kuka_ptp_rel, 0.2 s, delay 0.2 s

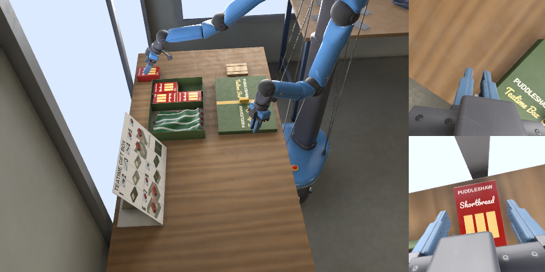R joints 29 43 41 -1 -52 2, 691 -562 82, 45 -27 -85, -51 -86 0, 94. L joints 0 8 113 0 -109 0, 504 216 143, 21 0 -98, 0 -100 0, 16. Torso joints 740. Base. Camera 1256 1113 1397, -32 -58 -75, -85 52 -4

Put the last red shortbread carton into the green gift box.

R: PTP_REL {A1 0.04, A2 1.10, A3 -3.91, A4 -0.02, A5 2.80, A6 0.02}
